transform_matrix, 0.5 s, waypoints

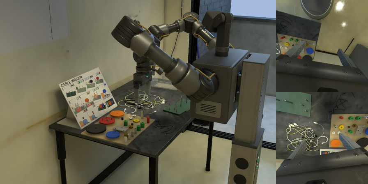R 557 -301 268, 3 -2 -100, -23 97 -3, 110. L 377 174 324, 0 0 -100, 0 100 0, 110. Base. Camera -340 1594 925, 44 -83 -34, -89 -46 0
right matrix: -0.973 -0.228 0.028 0.557 -0.229 0.973 -0.021 -0.301 -0.022 -0.027 -0.999 0.268; gripper: 0.110
left matrix: -1.000 0.000 -0.001 0.377 0.000 1.000 0.000 0.174 0.001 0.000 -1.000 0.324; gripper: 0.110
base: 0.000 0.000 0.000

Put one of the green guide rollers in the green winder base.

right matrix: -0.631 -0.767 0.118 0.583 -0.775 0.629 -0.056 -0.265 -0.031 -0.127 -0.991 0.236
left matrix: -1.000 -0.001 0.000 0.377 -0.001 1.000 -0.001 0.174 0.000 -0.001 -1.000 0.324
base: 0.000 0.000 -0.001
